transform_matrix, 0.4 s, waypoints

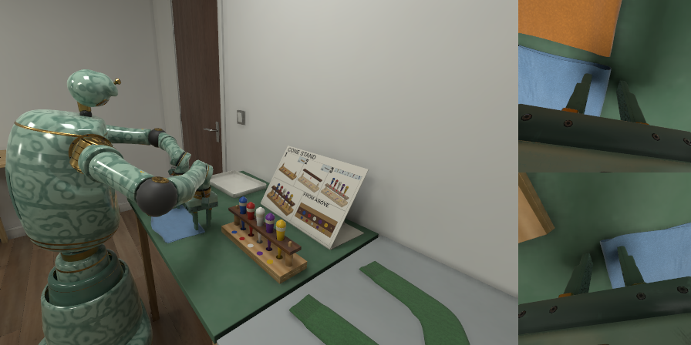R 389 -334 23, -2 1 -100, -100 5 2, 38. L 397 -124 23, -2 1 -100, 100 -7 -2, 38. Base. Camera 49 -1123 520, 58 75 -32, 80 -61 2
right matrix: -0.052 -0.998 -0.024 0.389 -0.999 0.052 0.006 -0.334 -0.004 0.024 -1.000 0.023; gripper: 0.038
left matrix: 0.067 0.997 -0.023 0.397 0.998 -0.067 0.007 -0.124 0.006 -0.024 -1.000 0.023; gripper: 0.038
base: 0.000 0.000 0.000

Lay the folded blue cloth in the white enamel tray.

right matrix: -0.044 -0.999 -0.022 0.384 -0.999 0.044 0.006 -0.333 -0.005 0.022 -1.000 0.011; gripper: 0.018
left matrix: 0.058 0.998 -0.021 0.392 0.998 -0.058 0.006 -0.123 0.005 -0.021 -1.000 0.011; gripper: 0.018
base: 0.000 0.000 -0.001
